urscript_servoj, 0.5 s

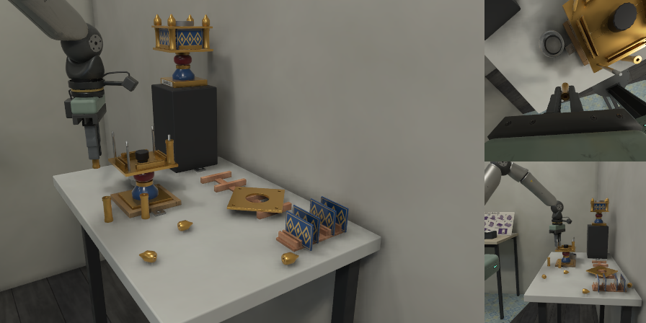R joints -44 29 -13 103 8 49 55, 463 289 87, 1 0 -100, -45 -89 0, 15. Torso joints 499. Base. Camera 230 -583 357, 55 77 -32, 82 -57 1
servoj([-0.7695, 0.5003, -0.2185, 1.7895, 0.1353, 0.8600, 0.9520])
rq_move(221)
set_torso([0.499])
set_base([0.000, 0.000, 0.0000])

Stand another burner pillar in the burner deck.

servoj([-0.6813, 0.3459, -0.2194, 1.7373, 0.0760, 1.0606, 0.7442])
rq_move(255)
